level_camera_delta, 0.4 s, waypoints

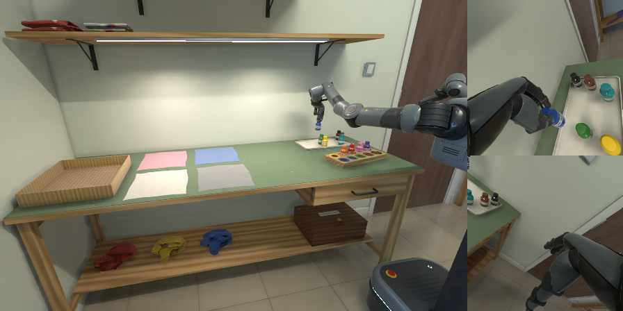R 1097 284 1332, 0 100 0, -17 0 98, 96, tips 17 -13 122, 29 106 123, 6 107 125, -18 107 121. L 554 329 1493, 1 100 1, -51 2 -86, 14, tips 17 -33 124, 25 -63 125, 6 -63 125, -13 -42 57. Base. Camera 489, -1 36 93, 100 2 0

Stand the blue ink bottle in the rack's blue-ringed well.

R500500499 L501486418500516500486t501481494i499509498m500511496r500500499 B500500500
